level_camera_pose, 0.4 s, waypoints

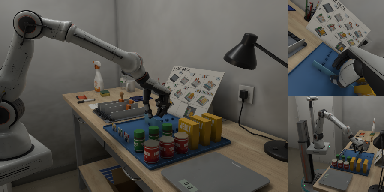R 50 344 1068, 0 100 -1, 87 1 50, 31, tips 21 40 177, 33 92 178, 9 93 178, -14 57 94, -30 55 85. Base. Camera 423, 0 23 97, 100 2 0
R512586517500600499587501550031t500500500i500500500m500500500r500500500l500500500 B500500500

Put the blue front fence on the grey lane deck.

R512593517499600500586501551031m500499500l500500499
